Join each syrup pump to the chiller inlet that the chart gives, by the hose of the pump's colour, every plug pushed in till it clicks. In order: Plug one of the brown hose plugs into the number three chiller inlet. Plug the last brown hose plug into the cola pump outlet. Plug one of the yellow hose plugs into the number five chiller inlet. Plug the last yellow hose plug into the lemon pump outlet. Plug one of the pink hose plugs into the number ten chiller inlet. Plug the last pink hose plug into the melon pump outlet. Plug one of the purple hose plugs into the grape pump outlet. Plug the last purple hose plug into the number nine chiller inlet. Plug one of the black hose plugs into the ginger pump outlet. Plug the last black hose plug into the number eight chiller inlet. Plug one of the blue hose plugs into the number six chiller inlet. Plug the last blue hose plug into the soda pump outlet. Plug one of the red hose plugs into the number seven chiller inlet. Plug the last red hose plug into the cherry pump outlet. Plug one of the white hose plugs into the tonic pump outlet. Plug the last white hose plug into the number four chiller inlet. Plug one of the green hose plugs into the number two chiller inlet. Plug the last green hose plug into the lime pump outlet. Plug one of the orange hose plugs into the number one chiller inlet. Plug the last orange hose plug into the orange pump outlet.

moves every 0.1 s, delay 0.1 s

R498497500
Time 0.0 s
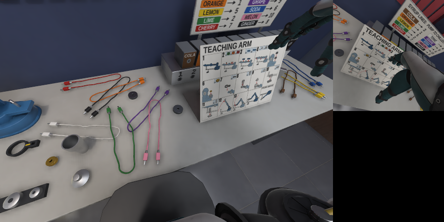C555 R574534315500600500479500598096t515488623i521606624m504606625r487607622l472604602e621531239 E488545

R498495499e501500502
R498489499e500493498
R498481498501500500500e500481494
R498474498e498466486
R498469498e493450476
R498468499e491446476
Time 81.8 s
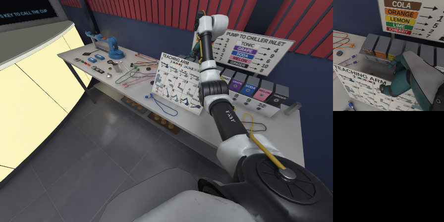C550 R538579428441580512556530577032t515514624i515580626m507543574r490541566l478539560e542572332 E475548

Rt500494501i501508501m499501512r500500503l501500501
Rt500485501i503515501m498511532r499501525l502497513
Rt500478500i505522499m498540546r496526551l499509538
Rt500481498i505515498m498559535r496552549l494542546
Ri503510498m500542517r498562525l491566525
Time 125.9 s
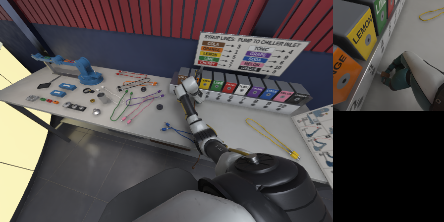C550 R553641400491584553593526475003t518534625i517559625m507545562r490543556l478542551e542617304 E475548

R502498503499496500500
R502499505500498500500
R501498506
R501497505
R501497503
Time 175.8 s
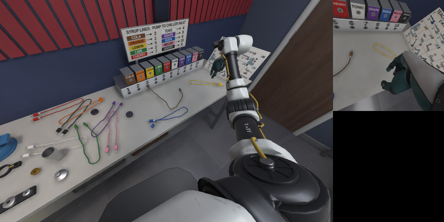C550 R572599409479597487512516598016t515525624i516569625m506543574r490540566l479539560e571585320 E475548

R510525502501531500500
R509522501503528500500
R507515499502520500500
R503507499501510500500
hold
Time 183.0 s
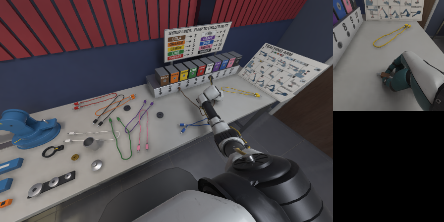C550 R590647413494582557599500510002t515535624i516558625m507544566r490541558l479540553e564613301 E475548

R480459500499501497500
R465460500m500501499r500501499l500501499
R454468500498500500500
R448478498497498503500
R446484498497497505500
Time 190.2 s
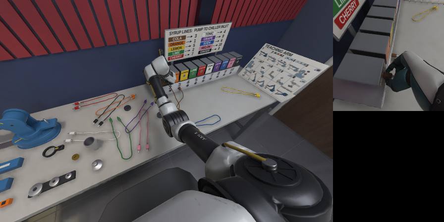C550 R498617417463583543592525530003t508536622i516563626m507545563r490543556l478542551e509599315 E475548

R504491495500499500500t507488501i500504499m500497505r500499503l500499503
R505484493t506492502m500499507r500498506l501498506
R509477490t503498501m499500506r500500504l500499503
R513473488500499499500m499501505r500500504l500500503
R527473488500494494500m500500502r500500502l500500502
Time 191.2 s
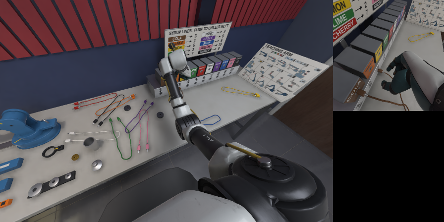C550 R522604410471589536588509547017t515525624i515569625m506543574r490541565l479539559e524605315 E475548

R558497489496493482500
R556498488494493483500
R550497489494494484500
R542498490495495487500
R524498493497498492500
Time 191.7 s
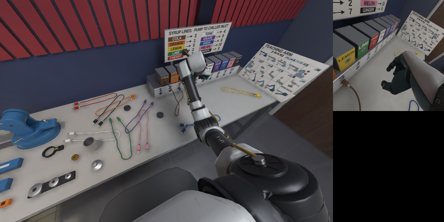C550 R551605405495596526581488558017t515525624i515569625m506544574r490540566l479539559e544608313 E475548

hold
hold
R498498499500500500500
hold
B500499500
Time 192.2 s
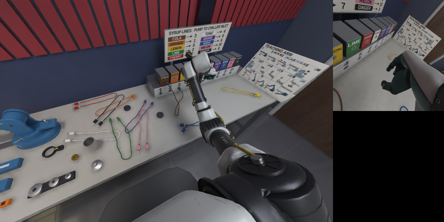C550 R558605404502597523579485560017t515525624i515569625m506544574r490540566l479539559e549608312 E475548

B500494500
B500487500
B500480500
B501473500
B501466501
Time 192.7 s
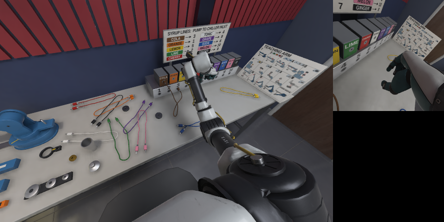C550 R558604404502597523579484560017t515525624i515569625m506544574r490540566l479539559e550608313 E475548

B501461501
B500456500
B500452500
B501448500
B501445501
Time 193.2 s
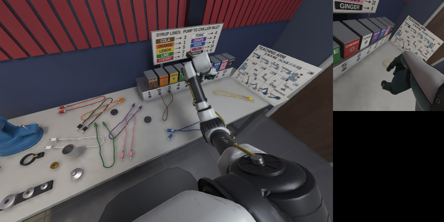C550 R558605404501597523579485560017t515525624i515569625m506544574r490540566l479539559e550608313 E475548

B501444501
B501443501
B501444500
B500445500
B500446500
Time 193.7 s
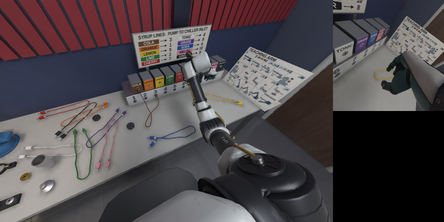C550 R558605404501597523579485560017t515525624i515569625m506544574r490540566l479539559e548608312 E475548

B500449500
B501454500
B501458500
B501464500
B500470501
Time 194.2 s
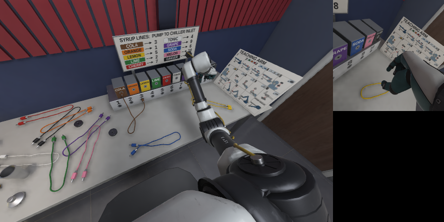C550 R557605403501597523579485560017t515525624i515569625m506544574r490540566l479539559e549608313 E475548

B500476501
B500482500
B500490500
hold
hold
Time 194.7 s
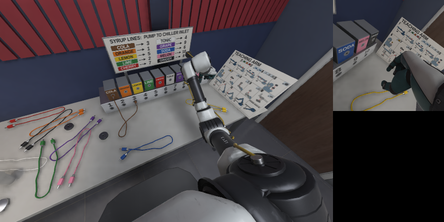C550 R557605403501597523579485560017t515525624i515569625m506544574r490540566l479539559e547608312 E475548

hold
hold
hold
hold
hold
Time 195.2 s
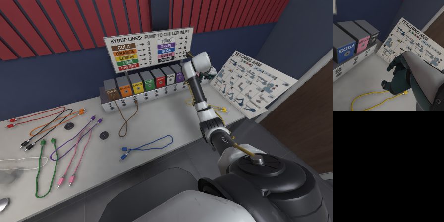C550 R558605404501597523579485560017t515525624i515569625m506544574r490540566l479539559e549608313 E475548

hold
hold
hold
R509505494497498495500
R520512488494495490500
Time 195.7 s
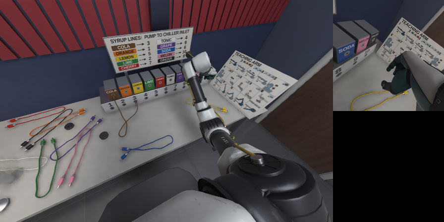C550 R558605404501597523579485560017t515525624i515569625m506544574r490540566l479539559e549608313 E475548

R533521480489492485500
R540525476486491481500
R543528473484490479500
R543529472482489478500
R543530471480488479500
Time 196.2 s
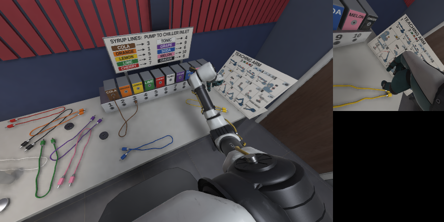C550 R574616394525597506565479573017t515525624i515569625m506544574r490540566l479539559e562612304 E475548

R542532471479487480500
R538535472479487482500
R534538473479487485500
R523534480483488491500
R513525488488490496500
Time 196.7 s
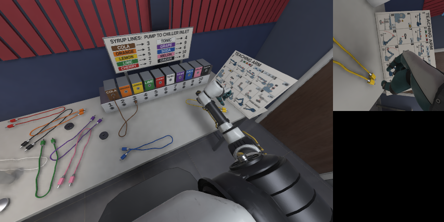C550 R594631381554583485543489589017t515525624i515569625m506544574r490540566l479539559e579613290 E475548

R504512495494494499500
R501504498
hold
hold
hold
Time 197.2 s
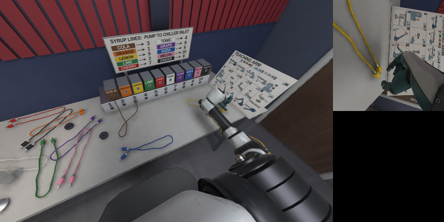C550 R599640376561577480532500595017t515525624i515569625m506544574r490540566l479539559e582612286 E475548

R499498499
R500498499t501505500i500496500
R508501496
R517504493
R523506491500499499500t500504499i500496499m500500499
R521506492t501513496i502486496m500500497r500500498l500500498
R513503494t500504499i500496499m500500499r501500500l500501500
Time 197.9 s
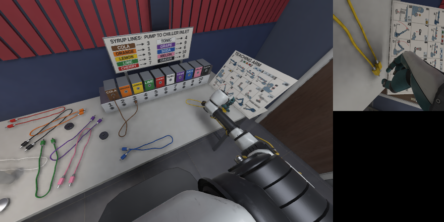C550 R605642374561577480532500595009t515530624i516565625m506544574r490540566l479539559e589609283 E475548

Rt501510497i501490497m500500498r500501498l500500499
Rt499492503i498508503m500500502r500500501l500500501
hold
Rt499491502i499508502
hold
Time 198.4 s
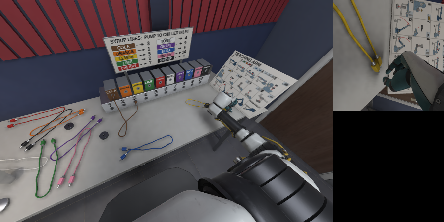C550 R609643373561576480531500595005t515533624i515562625m507544574r490540565l478539559e592606282 E475548

hold
R500500500
R500502500
R500504499500501500500
R500505499
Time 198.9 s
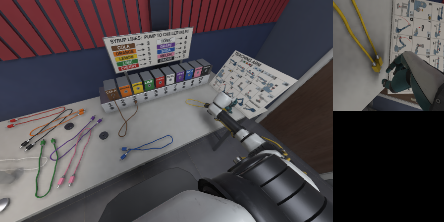C550 R609644373561576480531500595009t515530624i515564625m507544574r490540566l478539559e592606282 E475548

R500505499
R499504500
R499504499
R499503499
R498502500
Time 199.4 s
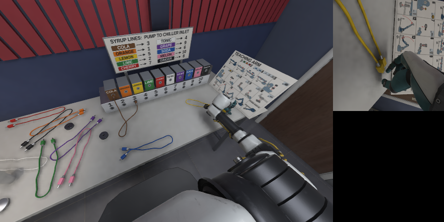C550 R609647373561577479532500595009t515530624i515564625m507544574r490540566l478539559e590608281 E475548

R496500501
R494499501
R493499501
R493499501
R493498501
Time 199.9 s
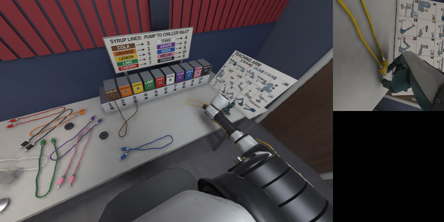C550 R607648374561576480532500595009t515530624i515564625m507544574r490540566l478539559e587610282 E475548

R493498501
R493498502
R493498502
R493498502
R494499501
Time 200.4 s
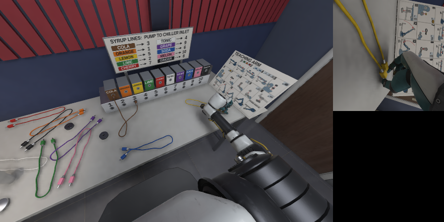C550 R604648375561576479532500595010t515530624i515564625m507544574r490540566l478539559e584613283 E475548

R494499501
R493498501
R493498501
R493498501
R493498501
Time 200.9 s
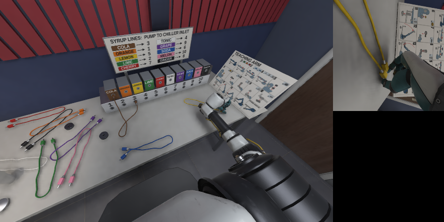C550 R601648376561576479532500595010t515529624i515564625m507544574r490540566l478539559e581615284 E475548

R494498501
R496498501
hold
hold
hold
R494499499
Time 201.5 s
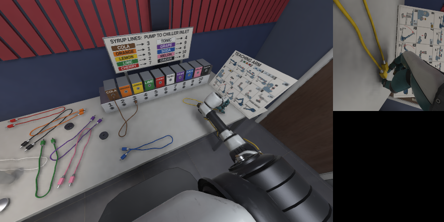C550 R599648377561576479532500595010t515529624i515564625m507544574r490540566l478539559e578616285 E475548

R489498500500499500500
R485498500500498501500
R486498501
R490498500500499500500
hold
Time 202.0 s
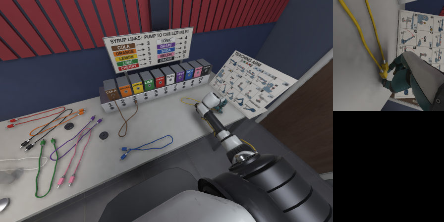C550 R595648377561577480530500595010t515529624i515564625m507544574r490540566l478539559e575618285 E475548

R499498499
hold
hold
R494498500500501500500
R488498500
